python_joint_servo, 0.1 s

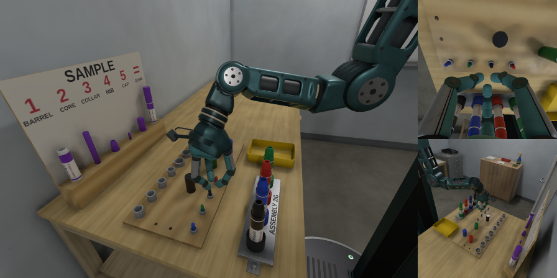R joints -19 8 95 28 -74 135, 437 176 70, -1 0 -100, -45 -89 0, 15, tips 0 -16 153, 14 8 153, -14 8 152. Torso joints 805. Base. Camera 289 520 406, 35 -79 -50, -93 -36 -6
arm.servo_j([-0.332, 0.140, 1.651, 0.489, -1.291, 2.356])
arm.gripper.move(0.015)
arm.move_thumb(0.000, -0.016, 0.153)
arm.move_index(0.014, 0.008, 0.153)
arm.move_middle(-0.014, 0.008, 0.152)
torso.move(0.805)
base.move(0.000, 0.000, 0.000)

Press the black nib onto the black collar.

arm.servo_j([-0.302, 0.159, 1.570, 0.509, -1.245, 2.294])
arm.gripper.move(0.016)
arm.move_thumb(0.000, -0.017, 0.153)
arm.move_middle(-0.014, 0.008, 0.153)
